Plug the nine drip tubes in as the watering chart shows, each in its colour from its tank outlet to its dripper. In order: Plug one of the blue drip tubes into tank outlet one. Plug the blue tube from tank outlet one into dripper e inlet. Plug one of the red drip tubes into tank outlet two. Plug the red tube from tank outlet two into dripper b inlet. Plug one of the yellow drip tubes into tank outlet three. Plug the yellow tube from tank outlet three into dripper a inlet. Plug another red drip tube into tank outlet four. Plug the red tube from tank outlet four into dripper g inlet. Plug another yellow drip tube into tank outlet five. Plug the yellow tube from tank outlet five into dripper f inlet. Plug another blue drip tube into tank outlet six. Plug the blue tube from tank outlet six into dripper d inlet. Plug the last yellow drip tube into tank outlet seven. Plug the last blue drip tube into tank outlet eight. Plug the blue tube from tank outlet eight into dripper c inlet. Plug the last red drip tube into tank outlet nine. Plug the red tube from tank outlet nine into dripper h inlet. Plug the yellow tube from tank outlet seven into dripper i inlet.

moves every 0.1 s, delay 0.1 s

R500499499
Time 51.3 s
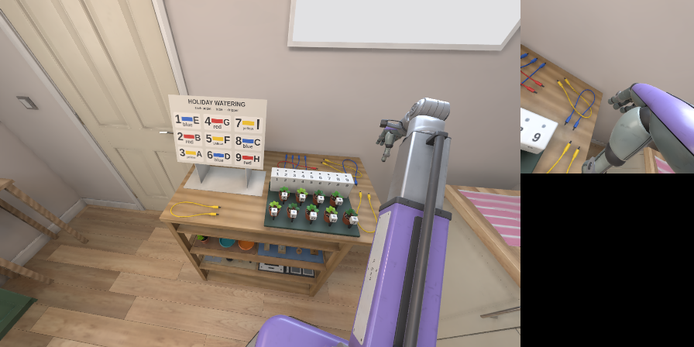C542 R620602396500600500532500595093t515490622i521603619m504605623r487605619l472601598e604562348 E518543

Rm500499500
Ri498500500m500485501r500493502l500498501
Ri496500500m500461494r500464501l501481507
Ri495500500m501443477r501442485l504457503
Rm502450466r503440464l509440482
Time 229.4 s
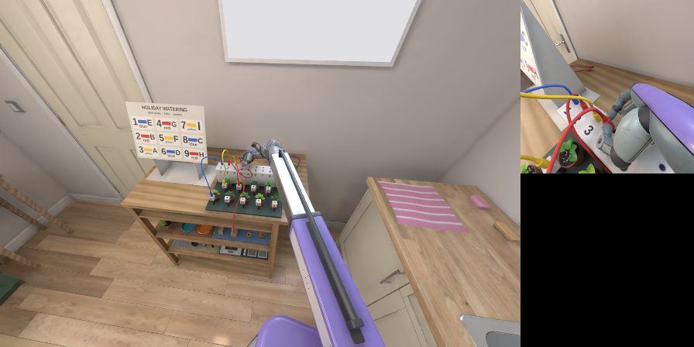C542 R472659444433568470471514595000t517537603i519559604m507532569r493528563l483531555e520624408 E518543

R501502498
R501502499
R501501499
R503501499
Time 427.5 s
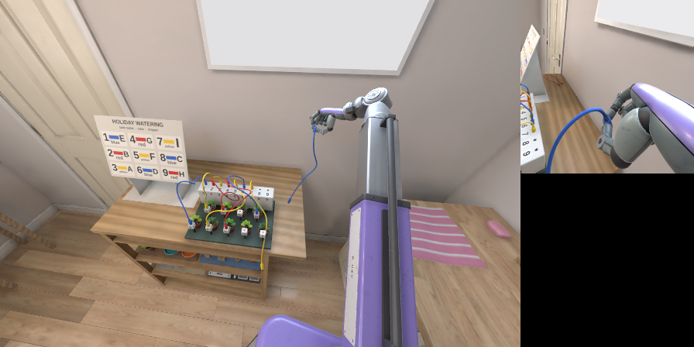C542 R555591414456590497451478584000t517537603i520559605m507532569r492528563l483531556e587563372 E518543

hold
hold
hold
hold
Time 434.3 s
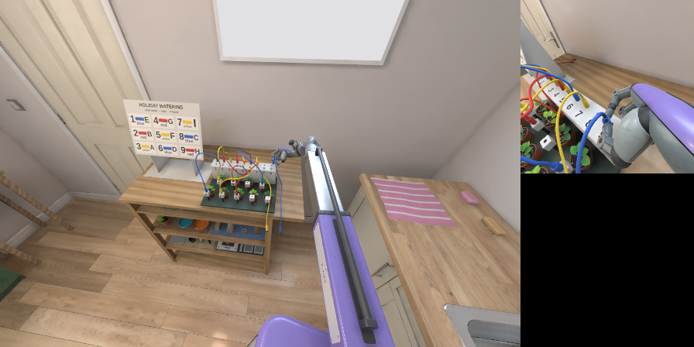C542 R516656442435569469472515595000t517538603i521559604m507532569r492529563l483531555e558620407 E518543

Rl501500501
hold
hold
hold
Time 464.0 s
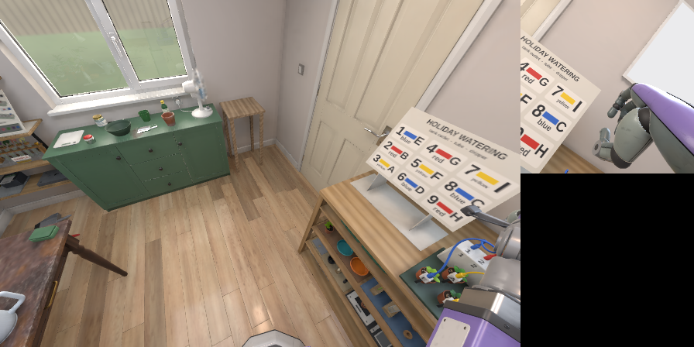C546 R656594308556575534567434535006t518530603i518566605m506536587r492532579l482532571e595584261 E577546

B491568500
B491568500
B491569500
B490571500
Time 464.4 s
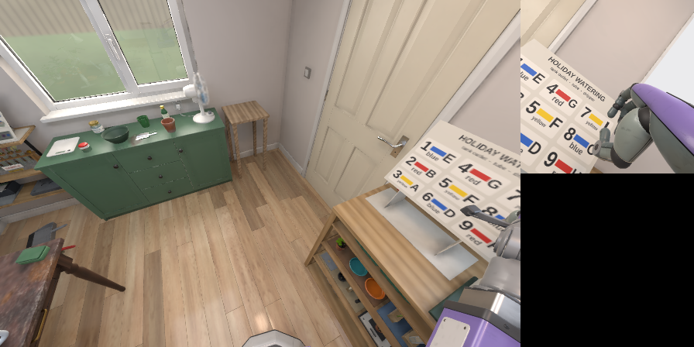C546 R656594308556575534567434535006t518530603i518566605m506536587r492532579l482532571e594584264 E577546

B490571500
B491570500
B491571500
B491570500
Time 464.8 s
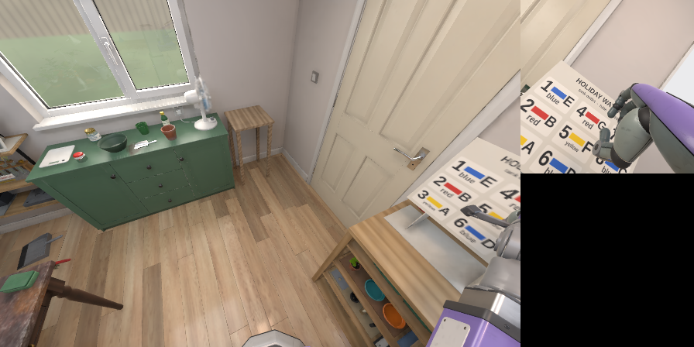C546 R656594308556575534567434535006t518530603i518566605m506536587r492532579l482532571e594584264 E577546

B490571500
B490571500
B491570500
B491569500
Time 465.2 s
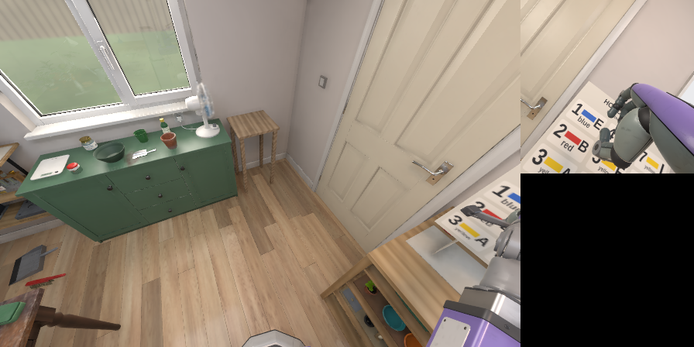C546 R656594308556575534567434535006t518530603i518566605m506536587r492532579l482532571e595584261 E577546

B491567500
B491565500
B491565500
B492564500
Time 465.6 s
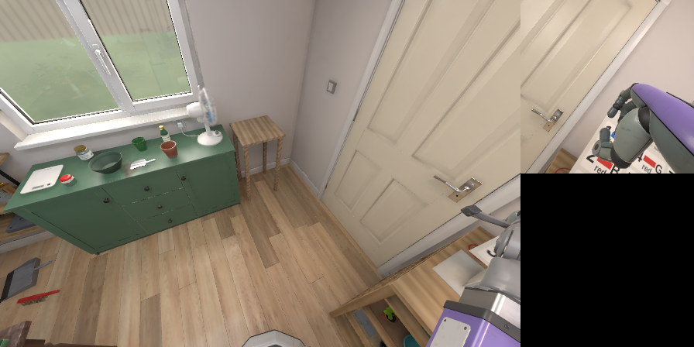C546 R656594308556575534567434535006t518530603i518566605m506536587r492532579l482532571e594584264 E577546

B492562500
B492559500
B492558500
B493556500
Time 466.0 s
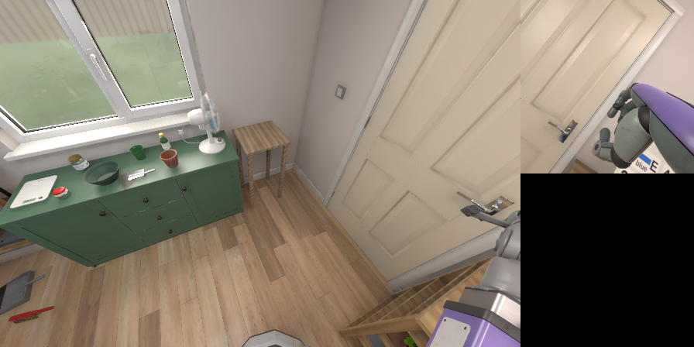C546 R656594308556575534567434535006t518530603i518566605m506536587r492532579l482532571e595584261 E577546

B493554500
B493552500
B493549500
B494546500
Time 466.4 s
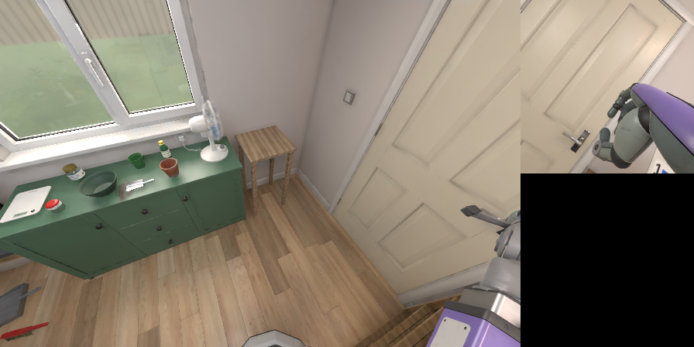C546 R656594308556575534567434535006t518530603i518566605m506536587r492532579l482532571e595584260 E577546

B494544500
B494541500
B495538500
B495536500
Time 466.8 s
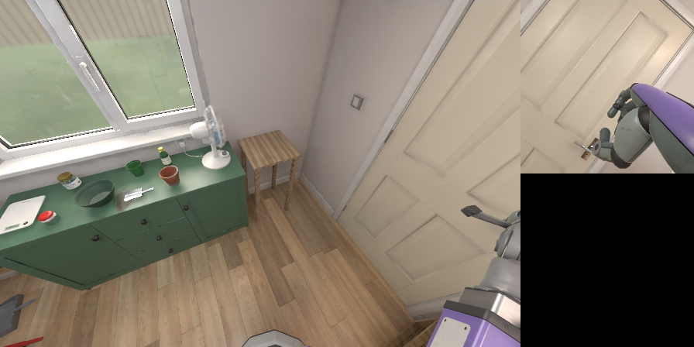C546 R656594308556575534567434535006t518530603i518566605m506536587r492532579l482532571e595584262 E577546

B496532500
B496529500
B497526501
B497523500
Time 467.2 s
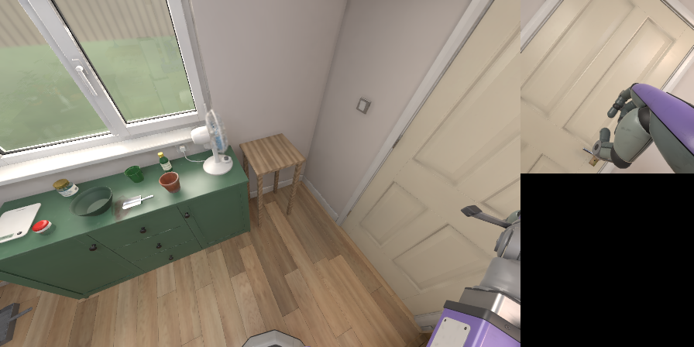C546 R656594308556575534567434535006t518530603i518566605m506536587r492532579l482532571e595584262 E577546

B497519500
B498516500
B498512500
B499509500
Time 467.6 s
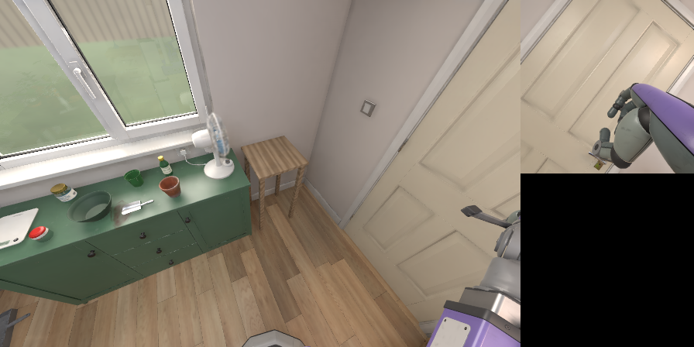C546 R657594308556575534567434535006t518530603i518566605m506536587r492532579l482532571e595584261 E577546

B499506500
hold
B503504500
B509510500
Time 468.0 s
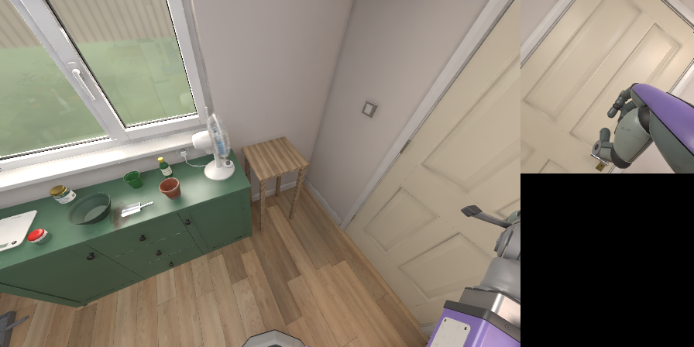C546 R657594308556575534567434535006t518530603i518566605m506536587r492532579l482532571e596584261 E577546

B516519500
B522527500
B528534500
B532540500
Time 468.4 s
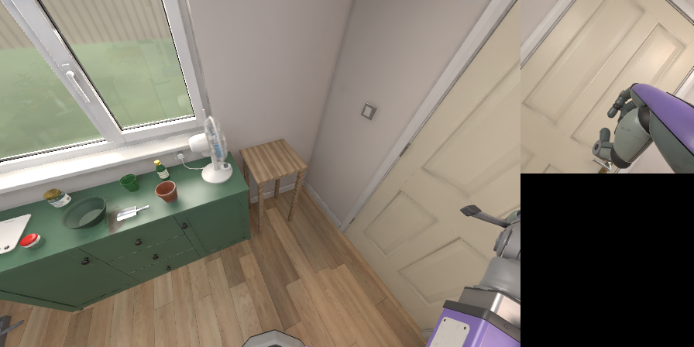C546 R656594308556575534567434535006t518530603i518566605m506536587r492532579l482532571e597584264 E577546

B536545500
B539548500
B541550500
B543552500
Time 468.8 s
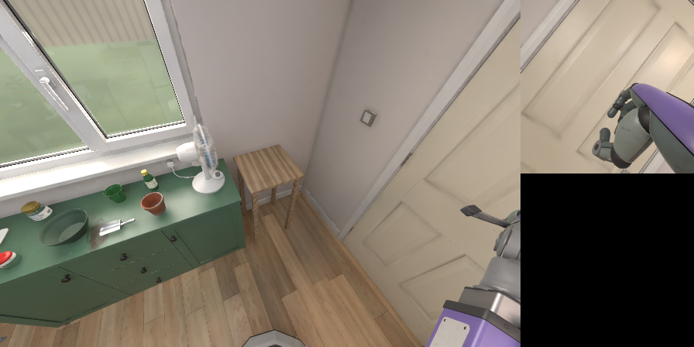C546 R656594308556575534567434535006t518530603i518566605m506536587r492532579l482532571e597584264 E577546

B543553501
B542552501
B540549500
B537546500
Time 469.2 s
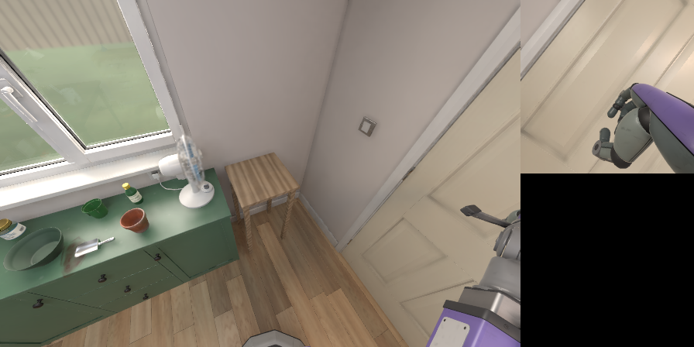C546 R656594308556575534567434535006t518530603i518566605m506536587r492532579l482532571e597584263 E577546

B534542500
B529536500
B523529500
B518522500
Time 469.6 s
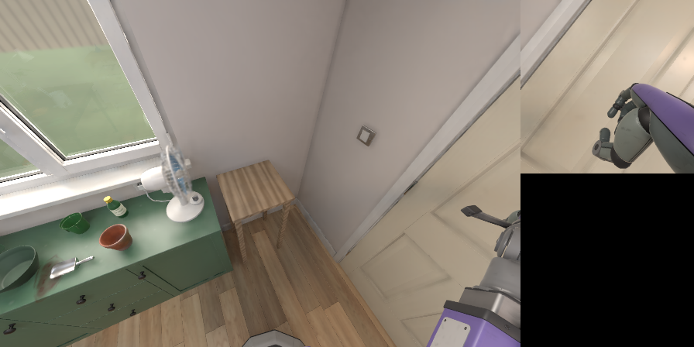C546 R656594308556575534567434535006t518530603i518566605m506536587r492532579l482532571e595584260 E577546

B512514500
hold
hold
hold
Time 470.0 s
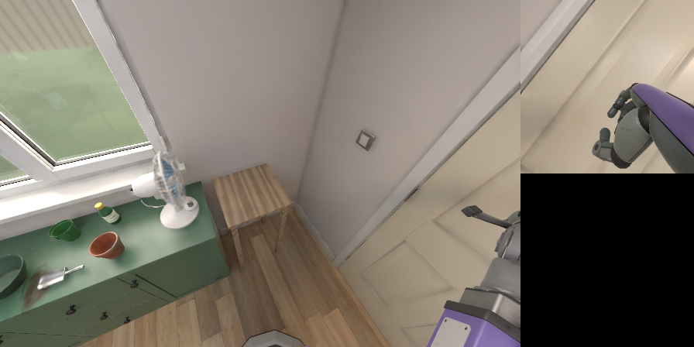C546 R656594307556575534567434535006t518530603i518566605m506536587r492532579l482532571e595583259 E577546

hold
hold
hold
hold
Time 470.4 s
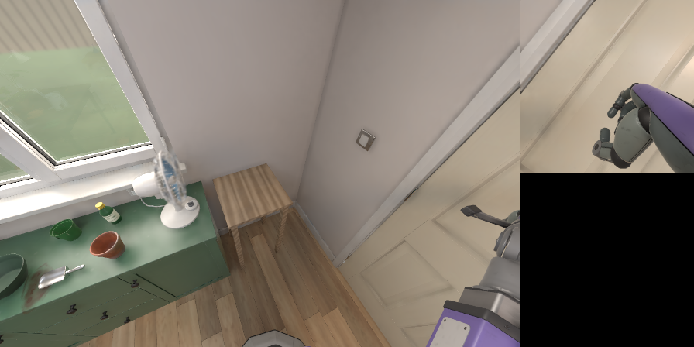C546 R656594308556575534567434535006t518530603i518566605m506536587r492532579l482532571e595584261 E577546

hold
E490499
E471497
E444495
E416493
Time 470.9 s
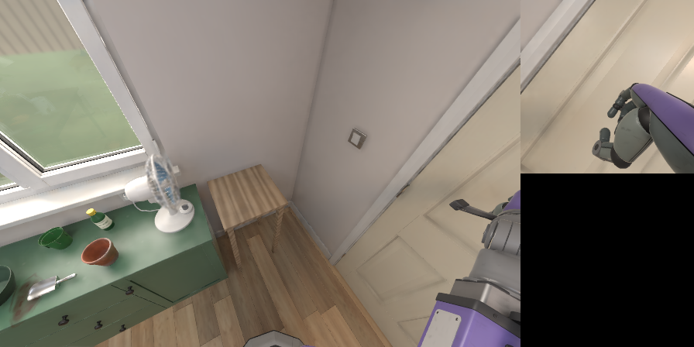C545 R648594323552575540563434541006t518530603i518566605m506536587r492532579l482532571e592584270 E571545

E389491
E366489
E348487
E335486
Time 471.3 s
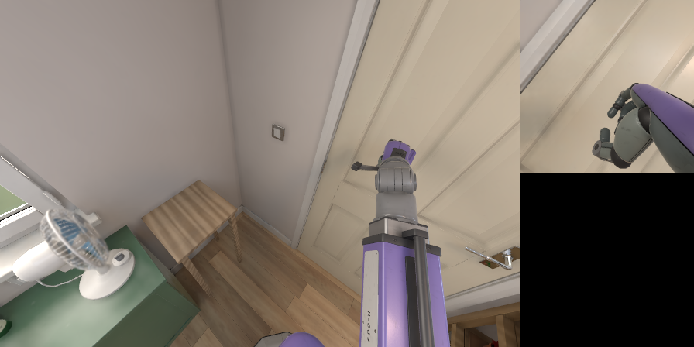C543 R580595386525575561533434568006t518530603i518566605m506536587r492532579l482532571e559585311 E541543

E328486
E327486
E333487
E343487
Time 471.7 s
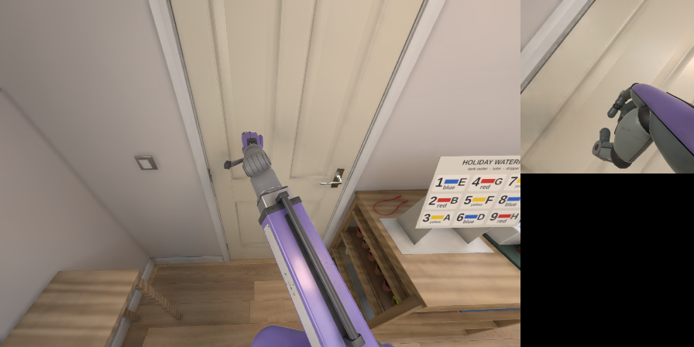C540 R469596403483575564486434574006t518530603i518566605m506536587r492532579l482532571e497586331 E504540

E361489
E382490
E408492
E438495
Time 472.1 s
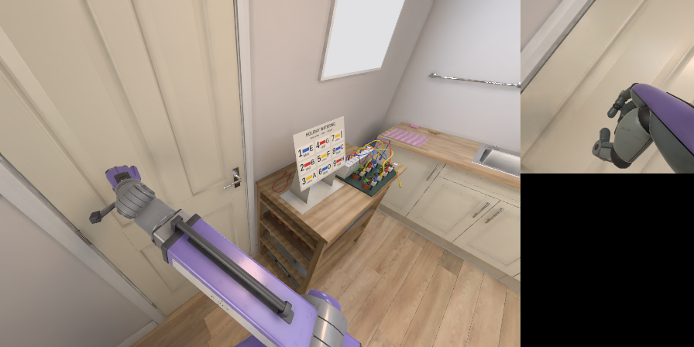C537 R377597356450575543446434553006t518530603i518566605m506536587r492532579l482532571e441587312 E469537

hold
hold
hold
hold
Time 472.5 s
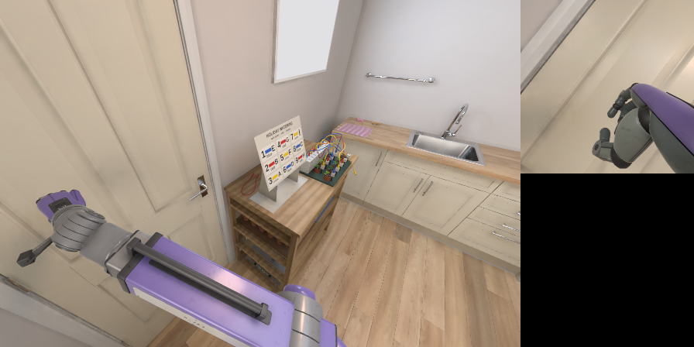C536 R358597334444575534439434544006t518530603i518566605m506536587r492532579l482532571e428587302 E460536

hold
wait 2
R506505513501502498500
R512511527503504495500
R519517540504505492500
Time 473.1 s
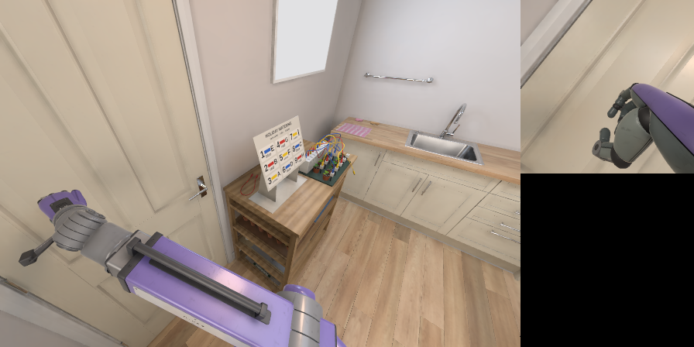C536 R360600339447576537438435544006t518530603i518566605m506536587r492532579l482532571e429588304 E460536

R523519546505506491500
R526520549505507490500
R528521549506507490500
R530521548505507489500
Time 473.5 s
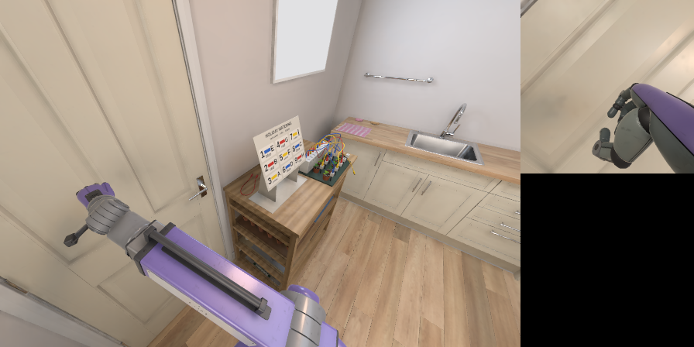C536 R370608358461580546433441545006t518530603i518566605m506536587r492532579l482532571e433592315 E460536

R531520547505507489500
R533519546505507489500
R534519546505506490500
R536519545504506490500
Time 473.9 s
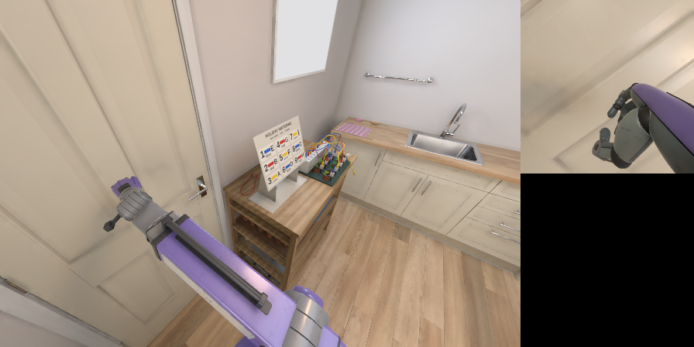C536 R381615374475581553430447547006t518530603i518566605m506536587r492532579l482532571e436595323 E460536

R536519544504506490500
R538518543504506490500
R538518543504506490500
R539518542503506489500
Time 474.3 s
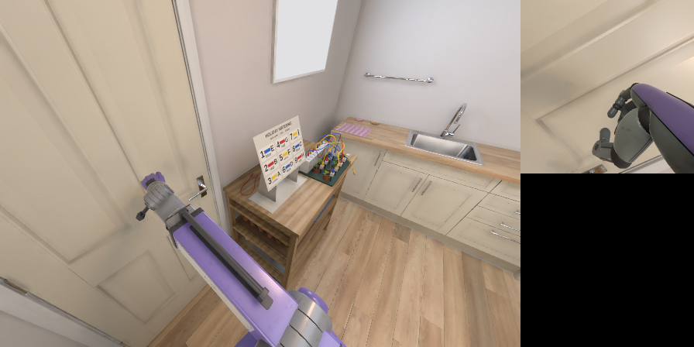C536 R396623392489580559427454550006t518530603i518566605m506536587r492532579l482532571e442600334 E460536

R540517542503505489500
R540517541503505490500
R541517541503505490500
R541517541503505490500
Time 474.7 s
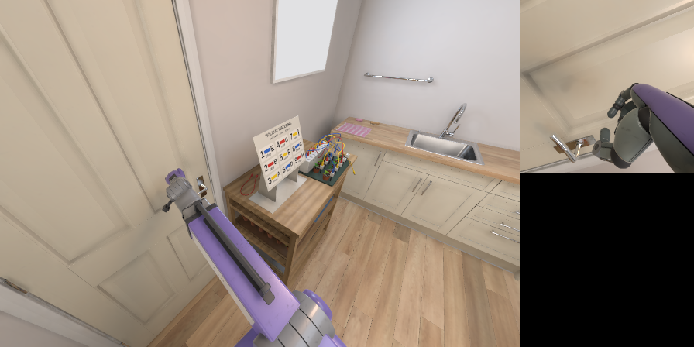C536 R414631411507578562424463554006t518530603i518566605m506536587r492532579l482532571e451605348 E460536

R541517541502504490500
R541517540502504490500
R541518541502504490500
R540518541502503490500
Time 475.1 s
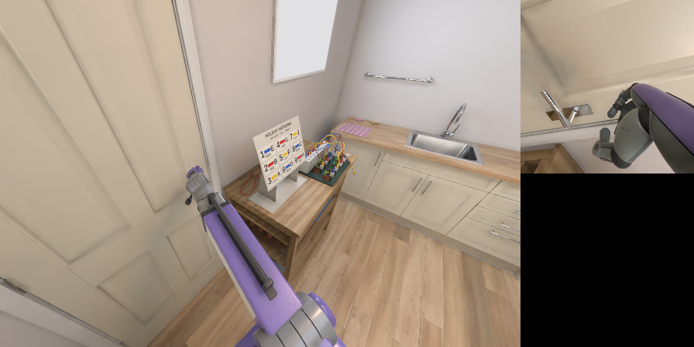C536 R430638427520574564423472557006t518530603i518566605m506536587r492532579l482532571e458610360 E460536

R540519542501503491500
R540520542501503491500
R538521541501502491500
R536522541501502491500
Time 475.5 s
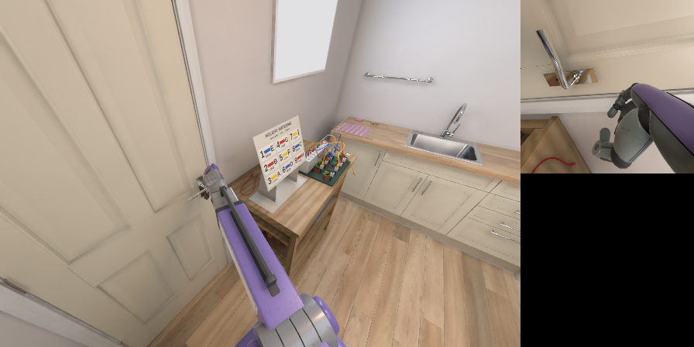C536 R444646442530571564422480559006t518530603i518566605m506536587r492532579l482532571e464614371 E460536

R535523543501502492500
R534525544501501492500
R532526543501500493500
R529528544501500493500
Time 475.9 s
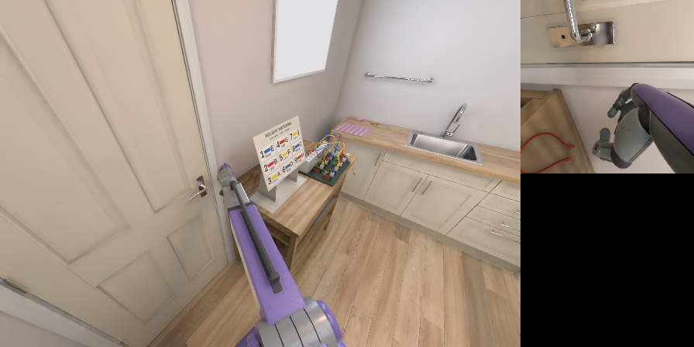C536 R460657461540566564421489560006t518530603i518566605m506536587r492532579l482532571e473624390 E460536

R526531544500500494500
R522532543500499494500
R519533540500499496500
R516530534
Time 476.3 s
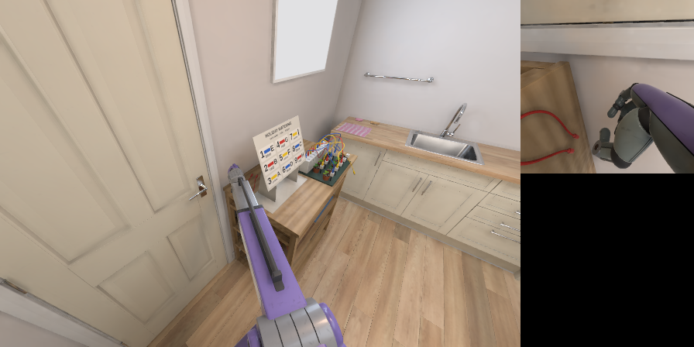C536 R469670478544563564420496560006t518530603i518566605m506536587r492532579l482532571e478634407 E460536

R513528529500500499500
R511526526
R511525525
R509521521
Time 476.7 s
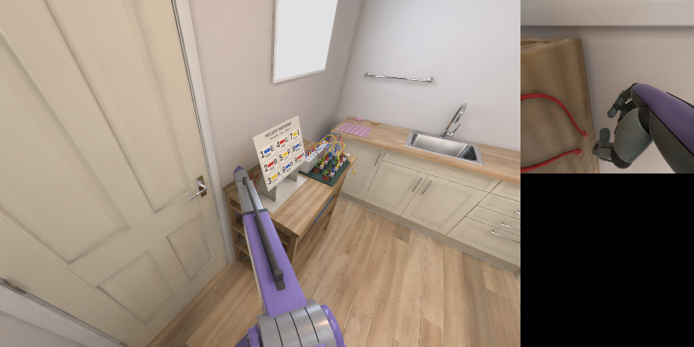C536 R473679488545562564420497560006t518530603i518566605m506536587r492532579l482532571e480642416 E460536

R507516515
R504508508
R502503502
hold
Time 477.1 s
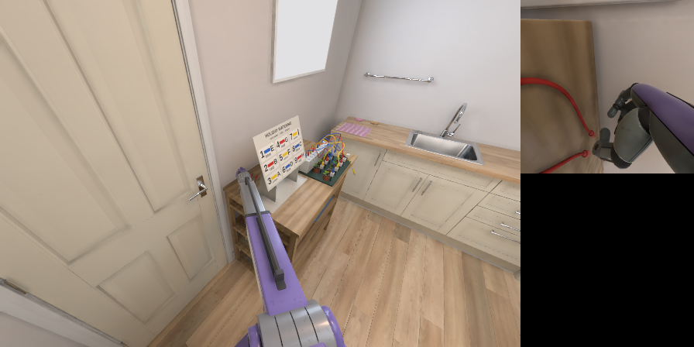C536 R476685494545562564420497560006t518530603i518566605m506536587r492532579l482532571e483648423 E460536

hold
hold
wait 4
R503510503500499500500
R505520507
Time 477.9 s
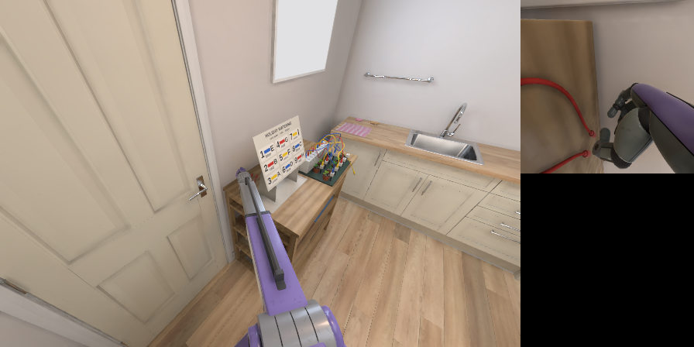C536 R476686494545562564419497559006t518530603i518566605m506536587r492532579l482532571e483649423 E460536

R504524507
R502519503
R501515500
R500511499
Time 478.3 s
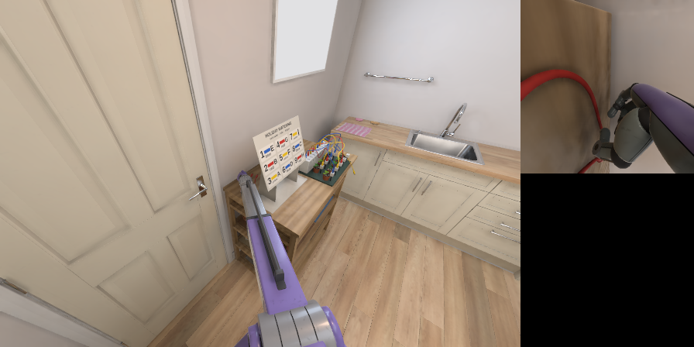C536 R477695496544562564419497559006t518530603i518566605m506536587r492532579l482532571e484656425 E460536

R500506499
hold
Rt501500501
Rt501503501i500497500
Rt501504501i501495500
Ri501495499
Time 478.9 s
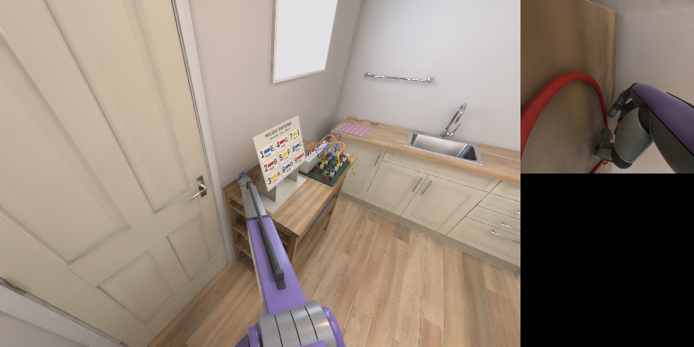C536 R477696496544562564419496559005t516530603i518565605m506536587r492532579l482532571e484658425 E460536

Rt501503500i501495499
Ri501495499
Rt501502500i501495499
Rt501503500i501495499
